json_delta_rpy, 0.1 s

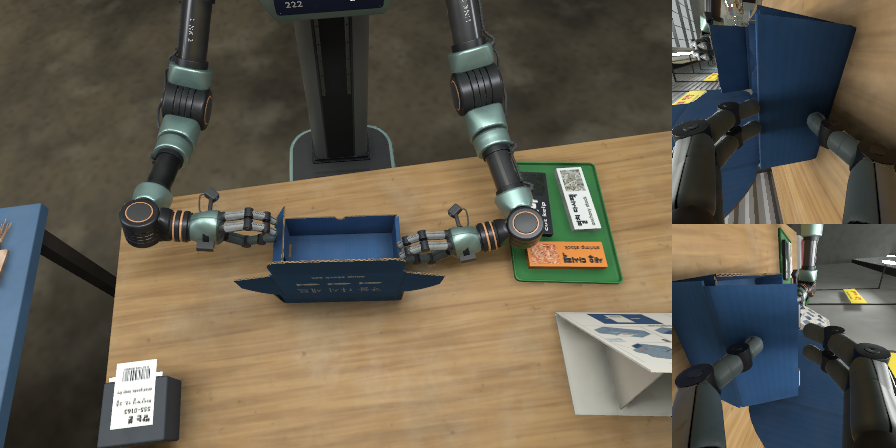R 577 -146 147, 3 97 -25, 1 25 97, 38, tips 0 -29 146, 12 26 147, -12 26 147. L 607 126 59, 6 -96 -26, -1 26 -97, 45, tips 0 31 145, 12 -30 147, -12 -30 147. Base. Camera 952 7 922, -44 -3 -90, 5 100 -5

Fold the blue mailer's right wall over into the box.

{"right": {"position": {"x": -0.3, "y": -1.5, "z": -4.3}, "rotation": {"roll": -0.6, "pitch": 0.0, "yaw": 0.0}, "grip": 0.25, "index": {"index_x": 0.0, "index_y": -1.0, "index_z": 0.0}, "middle": {"middle_x": 0.0, "middle_y": -1.0, "middle_z": 0.0}}, "left": {"position": {"x": -0.3, "y": -0.1, "z": 0.2}, "grip": 0.23}}
